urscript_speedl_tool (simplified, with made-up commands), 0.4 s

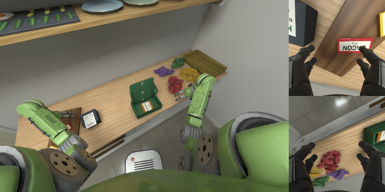R 314 644 428, -12 97 23, -99 -9 -13, 110, tips 18 -63 147, 18 63 147, -18 63 147, -18 -63 147. L -592 697 239, -4 100 4, -66 0 -75, 112, tips 19 64 146, 18 -64 146, -18 -63 147, -18 64 146. Base. Camera 1661, 0 83 56, 100 0 0

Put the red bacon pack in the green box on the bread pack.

right: speedl(in_tool([0.000, 0.002, 0.000, 0.00, 0.00, 0.00]), a=5)
right: rq_move(34)
right: set_thumb([0.000, 0.000, 0.000])
right: set_index([0.000, 0.000, 0.000])
right: set_middle([0.000, 0.000, 0.000])
right: set_ring([0.000, 0.000, 0.000])
left: speedl(in_tool([-0.015, 0.159, 0.081, 0.00, 0.10, -0.08]), a=5)
left: rq_move(29)
left: set_thumb([0.000, 0.000, 0.000])
left: set_index([0.000, 0.000, 0.000])
left: set_middle([0.000, 0.000, 0.000])
left: set_ring([0.000, 0.000, 0.000])
set_base([0.000, 0.000, 0.000])
